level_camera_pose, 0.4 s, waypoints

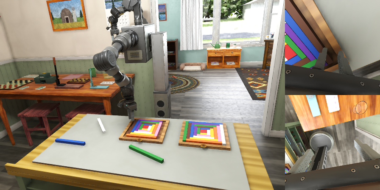R -290 193 2145, 0 100 0, 27 0 96, 110. L -131 645 1273, 0 100 0, -51 0 86, 28. Base. Camera 711, -3 35 94, 100 8 0
R427548786500600500527500596110 L467661568500600500449500586028 B500500500

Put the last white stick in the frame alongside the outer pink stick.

L449662569500600500416500555028
